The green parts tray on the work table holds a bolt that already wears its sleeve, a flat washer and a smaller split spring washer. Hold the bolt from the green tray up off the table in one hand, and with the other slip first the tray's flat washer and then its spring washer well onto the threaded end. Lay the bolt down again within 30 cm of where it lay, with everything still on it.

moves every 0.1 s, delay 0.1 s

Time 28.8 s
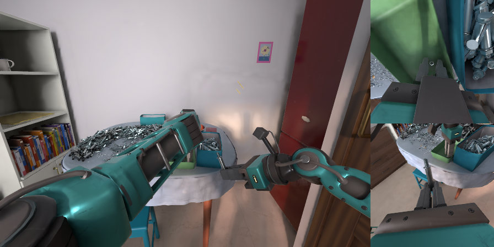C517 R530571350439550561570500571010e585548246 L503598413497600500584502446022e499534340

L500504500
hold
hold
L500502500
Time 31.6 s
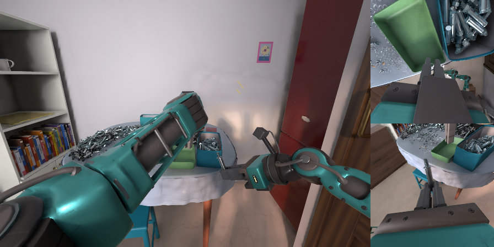C517 R530571350439550561570500571010e585548246 L505576408502600498583497444011e501522337

L519476456491505489500
L521480453491505488500
L522480452491505488500
L521480451490506488500
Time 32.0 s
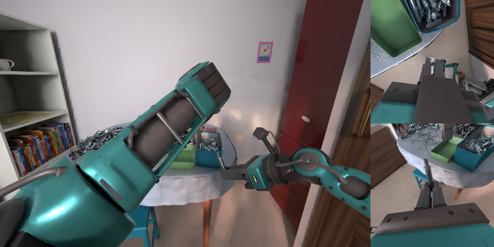C517 R530571350438550561570500571010e585548246 L514565389518597485577476440011e509507326

L521481451490506488500e506475475
L522481452490505488500e504477475
L522482454491505490500e505481475
L521489465494503493500e507488478
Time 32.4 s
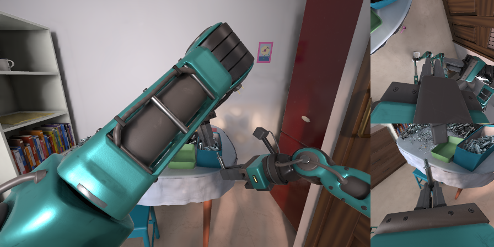C517 R530571350439550561570500571010e585548246 L523556367533589469565455439011e513496313

L518496476e508494482
L510500488499501499500
L504500496
hold
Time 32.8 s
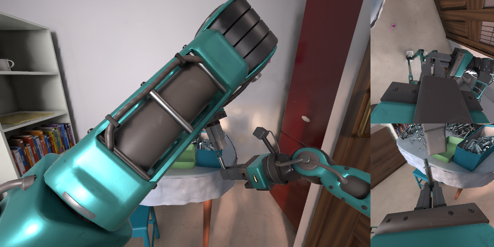C517 R530570350439550561570500571010e585548246 L529554358536587465562450439011e516492306

hold
L497501498495504505500
L494502496490507510500
L494503495488508511500
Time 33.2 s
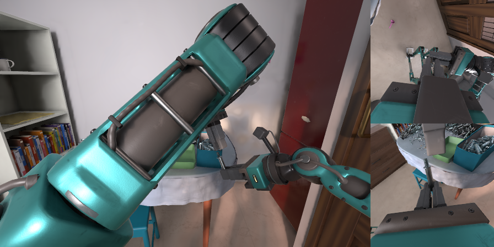C517 R530570350439550561570500571010e585548246 L529554358533586462562450439011e516493307

L496503494489509510500
L498503496494506506500
L500503497
L499502497
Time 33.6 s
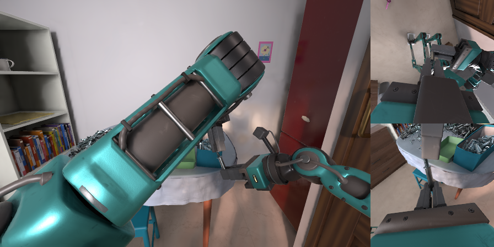C517 R530570350439550561570500571010e585548246 L527556356515583447562450439011e516499312

L499501498
L499501498501499499500
L499501498502498498500
L499501498505496496500
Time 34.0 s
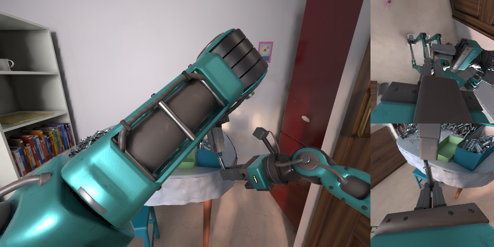C517 R530571350439551561570500571010e585548246 L526556355517584448562450439011e517499311

R500499501500500501500 L500502499507494494500
L501501500508494492509
R500500500500500500500 L501501500507494493500
L500500500504497496500
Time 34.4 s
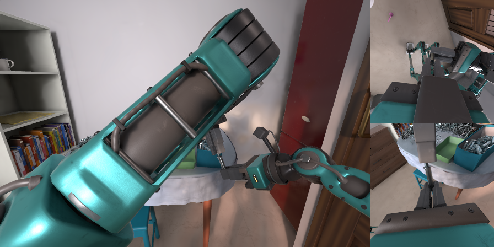C517 R530570350438550560570500571010e585548246 L526557355529586458562450440011e517495306

hold
L500500501500500500500
hold
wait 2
L501501500502498498500
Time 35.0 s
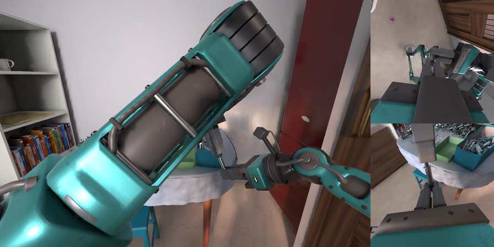C517 R530570350438550561570500571010e585548246 L526557355532586461562450440011e517494305

L501502500504497497500e499494494
L501501499503498498500
L501502499
L502503499
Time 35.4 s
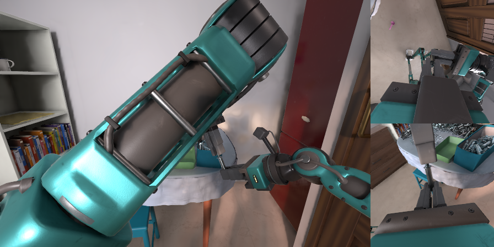C517 R530570350438550560570500571010e585548246 L527557355535587465562450439011e517492303

hold
L501501499
hold
hold
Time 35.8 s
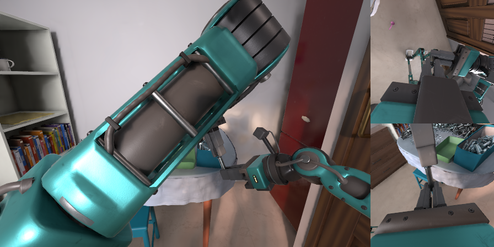C517 R530571350438550561570500571010e585548246 L527558354535587465562450440011e518492303

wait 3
L499500500
hold
L499500500
hold
hold
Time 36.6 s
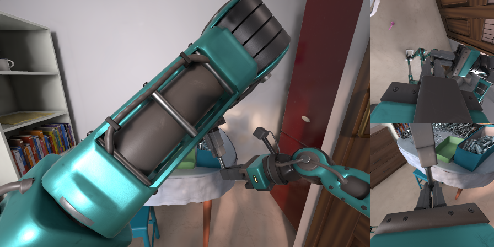C517 R530571350438550560570500572010e585548246 L527558354535587465562450440011e518492303

L500500500500500499517
hold
L500500500500500500500
hold
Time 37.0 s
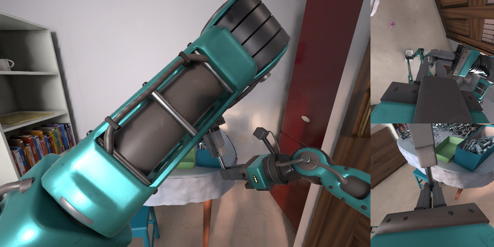C517 R530571350438550560570500571010e585548246 L527558354536586465562450440026e517492303

hold
hold
R500500500497503503500 L503502501501499499500
R500500500491507509500 L507505502502498498500
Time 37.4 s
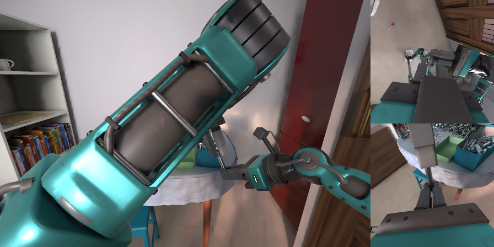C517 R530571350438550561570501571010e585548246 L527558354536587465562450440028e517492303

R500499500484513516500 L510507503503497497500
R500499500476519523500 L511508504504497496500
R500500500471523528500 L511508504504497496500
R500500500468525531500 L510509503503497497500
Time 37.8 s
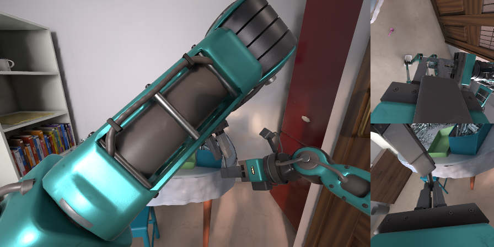C517 R530570350438550560578540548010e585546246 L531561356542586471562450440028e519493302

R500500500469525531500 L510510501503498498500
R500500500471524528500 L508512498
R500500500475520523500 L507513496501500499500
R500500500482515518500 L506513495
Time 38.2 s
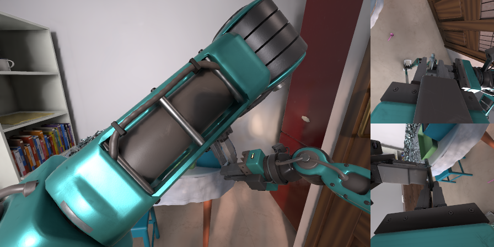C517 R530570350438550560558581493010e585543246 L535566356545586475562450439028e521495300

R500500500489509511500 L504510496
L502504498
hold
R500500500500500500500
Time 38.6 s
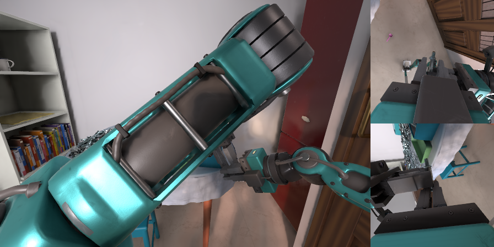C517 R530571350438550560545586475010e585541246 L537570354545586475562450439028e522496300

L500500500500500500493
hold
hold
L500500500500500500493
hold
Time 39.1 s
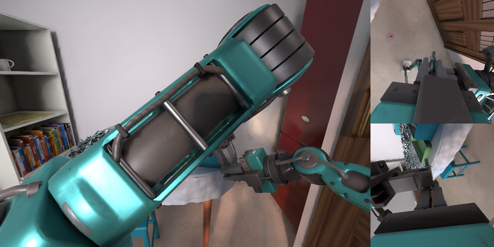C517 R530571350438550560545586475010e585541246 L537570354545586475562450439017e522496300

L500500500500500500495
hold
L500500500500500500496
hold
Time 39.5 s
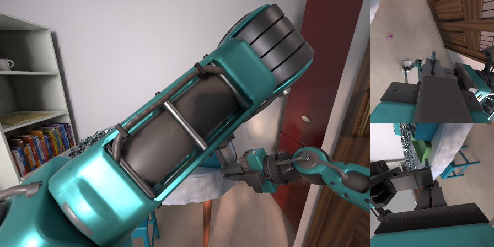C517 R530571350438550561545586475010e585541246 L537570354545586475562450439011e522496300

hold
hold
hold
R500500500500500500520
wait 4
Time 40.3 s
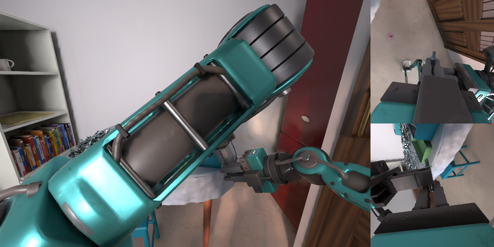C517 R530571350438550561545586475020e585541246 L537570354545586475562450439011e522496300

hold
R503497496e505494496 L497500504500499501500
R509492490 L493500510502499503500
R516487485 L488500519503498504500
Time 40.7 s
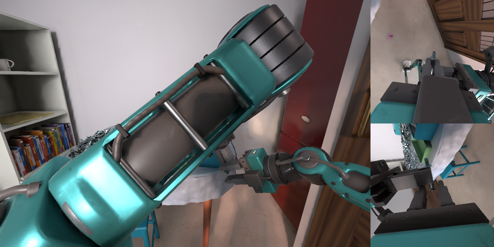C517 R530570349438550560545586475030e586540246 L536570355545586476563450440011e522496300

R520484481 L483501526504497506500e494503515
R519485482 L478501532505497508500
R515487485 L477500534506497508500
R510492490 L477501535507496508500
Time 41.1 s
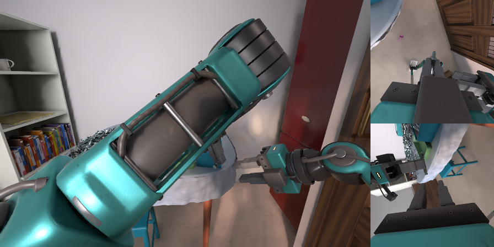C517 R538564342438550561545586475030e594536238 L529570366537591482569460439011e520498306

L477501536507496509500
L476501536506497509500
L476501535506497508500
L477501535507496508500
